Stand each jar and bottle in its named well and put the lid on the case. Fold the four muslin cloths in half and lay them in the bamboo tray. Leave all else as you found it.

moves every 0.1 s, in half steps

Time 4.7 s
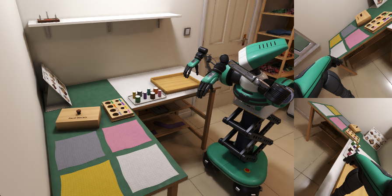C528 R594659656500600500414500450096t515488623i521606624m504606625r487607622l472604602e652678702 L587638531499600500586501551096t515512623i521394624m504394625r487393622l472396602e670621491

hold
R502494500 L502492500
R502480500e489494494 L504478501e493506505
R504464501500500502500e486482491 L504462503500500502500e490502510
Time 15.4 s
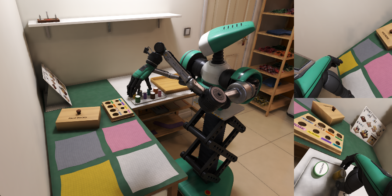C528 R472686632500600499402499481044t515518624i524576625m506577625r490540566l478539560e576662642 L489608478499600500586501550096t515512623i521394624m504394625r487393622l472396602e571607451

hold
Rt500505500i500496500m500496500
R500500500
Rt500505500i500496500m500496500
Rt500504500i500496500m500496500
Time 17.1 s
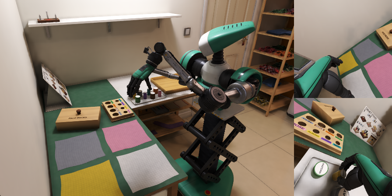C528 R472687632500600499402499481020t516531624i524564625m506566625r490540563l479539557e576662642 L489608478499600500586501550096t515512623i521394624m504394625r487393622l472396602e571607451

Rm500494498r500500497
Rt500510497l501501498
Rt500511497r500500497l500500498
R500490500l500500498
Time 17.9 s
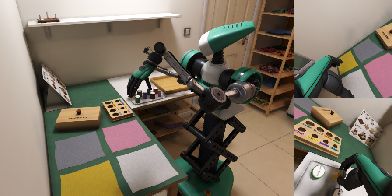C528 R472676631499600500402499482020t515530624i523564625m506566625r490541557l479541552e574661644 L489608478499600500586501550096t515512623i521394624m504394625r487393622l472396602e571607451

R487440465500498498500
R479458443500496498500t501512497m500493498r500501499l500501499
R476480430500494500500r500501499
R473494423500494500500
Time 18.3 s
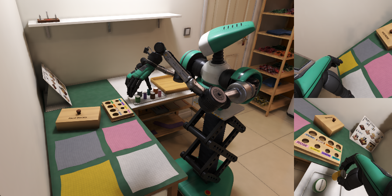C528 R467669619500600500402500478019t516530624i523564625m506566625r490542556l478542551e565657646 L489608478499600500586501550096t515512623i521394624m504394625r487393622l472396602e571607451

R473500421500494500500i500494499r500501499
R473500423500494500500t501513496m500493497
R473498423498494500500t501514496m500492497
R473498423498494500500e450472504
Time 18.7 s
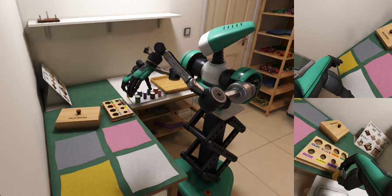C528 R461669603501600500403501474019t516531624i524563625m506566625r490543556l478542551e555654646 L489608478499600500586501550096t515512623i521394624m504394625r487393622l472396602e571607451

R473500421500494502500
R473500421500494502500
R473498421498494502500
R476506428498494500500
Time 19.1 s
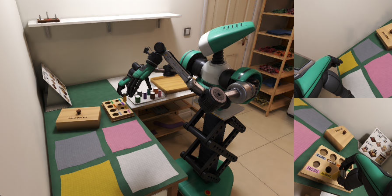C528 R455669586500600500405501470019t516531624i524563625m506566625r490543556l478542551e543646646 L489608478499600500586501550096t515512623i521394624m504394625r487393622l472396602e571607451

R480520439498494500500
R486530456
R494534478
R499528494
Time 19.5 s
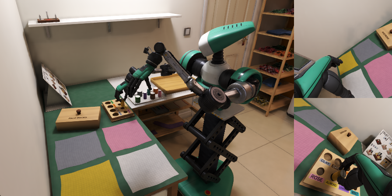C528 R453676579501600500405501468019t516531624i524563625m506566625r490543556l478542551e537644644 L489609478499600500586501550096t515512623i521394624m504394625r487393622l472396602e571607451

hold
hold
hold
hold
R500500500500500502500
